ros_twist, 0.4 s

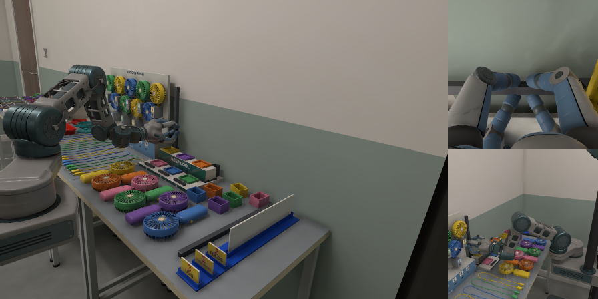R 690 301 157, 100 7 0, -4 70 -71, 21, tips 0 -20 156, 20 0 156, 0 20 156, -19 0 156. Base. Camera -7 -760 464, 67 68 -30, 73 -68 7

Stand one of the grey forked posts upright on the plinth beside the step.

twist: {linear: {x: -0.001, y: 0.000, z: -0.009}, angular: {x: 0.00, y: 0.00, z: 0.00}}
gripper: {position: 0.006}
thumb: {thumb_x: 0.000, thumb_y: -0.032, thumb_z: 0.025}
index: {index_x: 0.044, index_y: 0.000, index_z: 0.042}
middle: {middle_x: 0.000, middle_y: 0.041, middle_z: 0.042}
ring: {ring_x: -0.042, ring_y: 0.000, ring_z: 0.043}
cmd_vel: {linear: {x: 0.000, y: 0.000}, angular: {z: 0.000}}
